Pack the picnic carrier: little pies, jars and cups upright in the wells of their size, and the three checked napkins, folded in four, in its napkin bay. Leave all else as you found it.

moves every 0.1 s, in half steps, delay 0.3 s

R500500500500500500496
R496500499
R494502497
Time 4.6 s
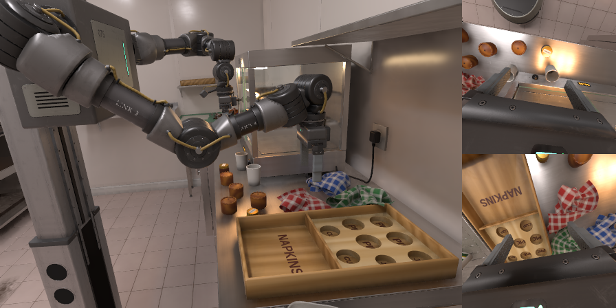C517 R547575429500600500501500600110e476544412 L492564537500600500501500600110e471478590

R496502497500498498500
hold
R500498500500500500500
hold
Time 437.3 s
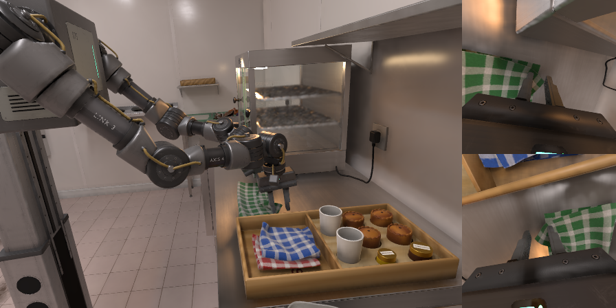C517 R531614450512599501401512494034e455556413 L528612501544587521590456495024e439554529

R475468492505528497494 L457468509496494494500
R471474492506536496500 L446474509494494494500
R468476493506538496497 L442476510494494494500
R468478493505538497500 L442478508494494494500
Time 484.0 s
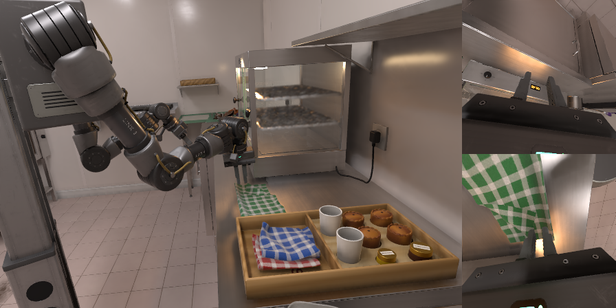C517 R503609498507599512400507495014e446568436 L451589564554581523460500592033e364579511

R500498500
hold
hold
hold
hold
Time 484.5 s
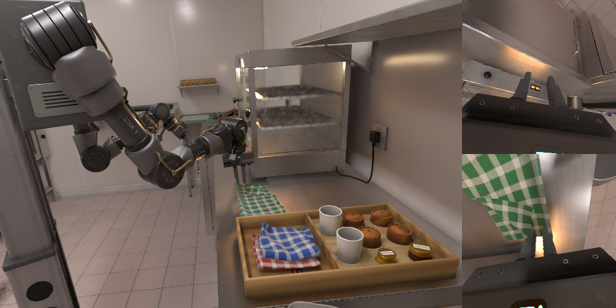C517 R502610500507599512400508495014e446568437 L451589564554581524460500592033e364579511

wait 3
R500504500
R499508502502500501500
R499512502
R499514502
R499516502
R499516502
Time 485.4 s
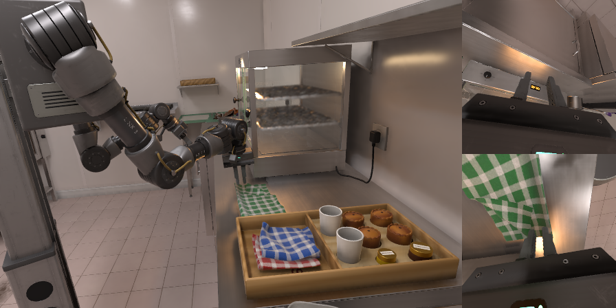C517 R502611500507599513400507495014e446568437 L451589564554581523460500592033e364579511

R499516502
R499516502
R500512503500500500497
R499510502
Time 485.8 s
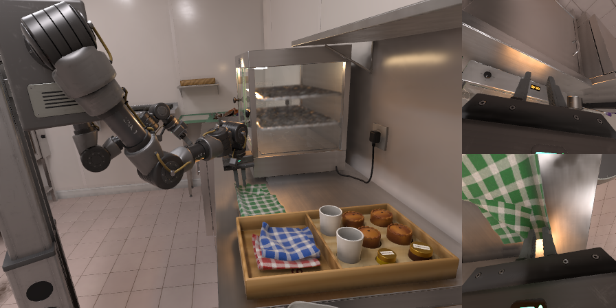C517 R502614501506599513400507495014e446568437 L451589564554581523460500592033e364579511

hold
hold
hold
hold
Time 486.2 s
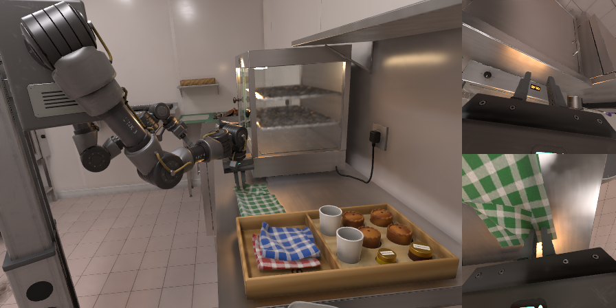C517 R502616501506599513400507495011e446568438 L451589564554581524460500592033e364579511

hold
R503504500500500503510
R507504501499500504518
R509504502499500504500
R509506502500500503508
R508504499
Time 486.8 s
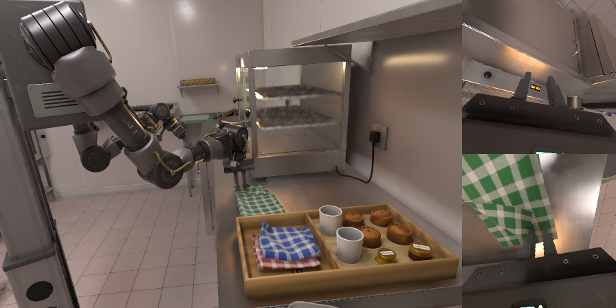C517 R502616501505599513400506495022e446568438 L451589564554581524460500592033e364579511

R510506497499500502508
R511506499
R510504500500500500508
R510504500500498500500
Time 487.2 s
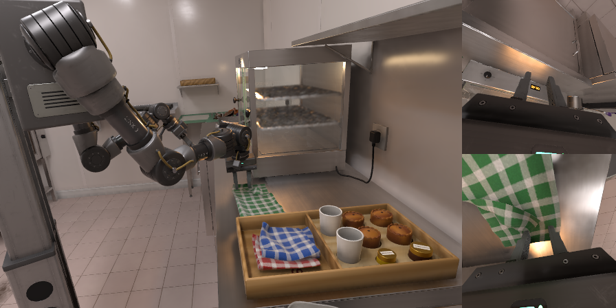C517 R504616502503599513400504495043e447566440 L451589564554581524460500592033e364579511

R510504500500498500508
R511504499500500500500
R510504497500500500509
R511504499
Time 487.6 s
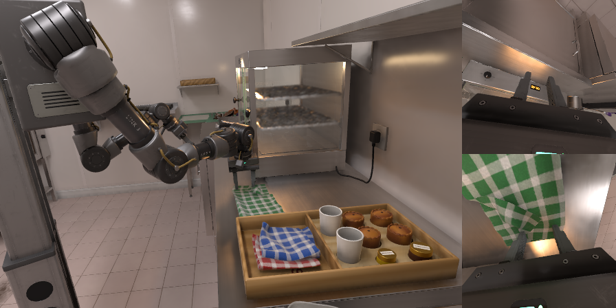C517 R506616502502599512400503494060e449565441 L451589564554581524460500592033e364579511

R510504500
hold
hold
R501504498
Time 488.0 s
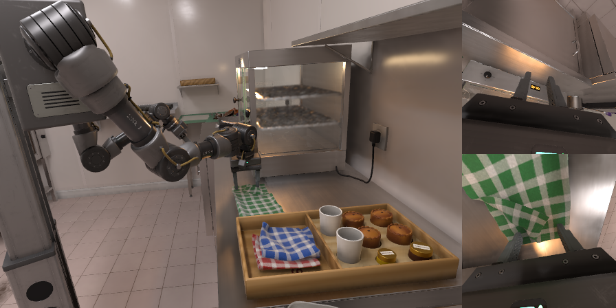C517 R508616502501599512400502494070e450564442 L451589564554581524460500592033e364579511

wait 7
R501498498
R502490497
R502480497
R501474496500502500497
R499472494500508500500
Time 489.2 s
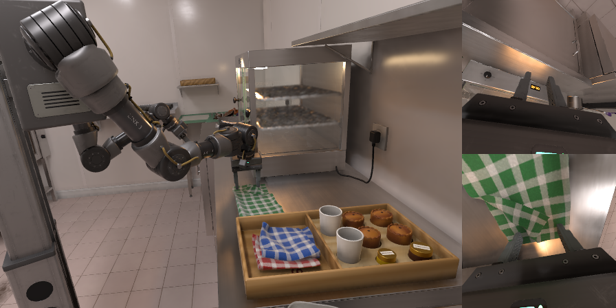C517 R508616502501599512400502494070e451564442 L451589564554581523460500592033e364579511

R498476493500516500492
R495482491498526499500
R494486488497532500494
R494488488497536500500
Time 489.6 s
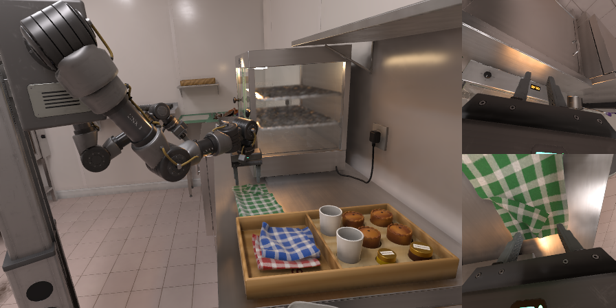C517 R508610501502599512400502498064e451564442 L451589564554581523460500592033e364579511

R494488488499536502495
R494490488497536500500
R496494486497534500500
R497496490499522502500
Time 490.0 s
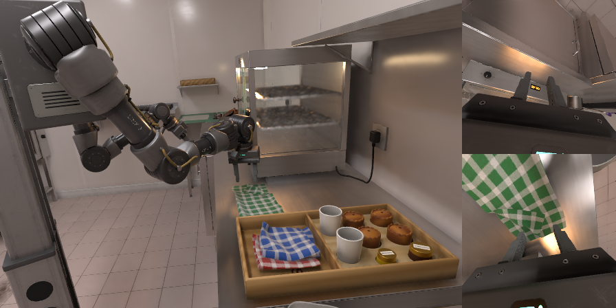C517 R508608499505599510402503518056e450565439 L451589564554581523460500592033e364579511

R498498496500508500500
R500500500500502500496
R500500497500512500500
R499498494499524502500
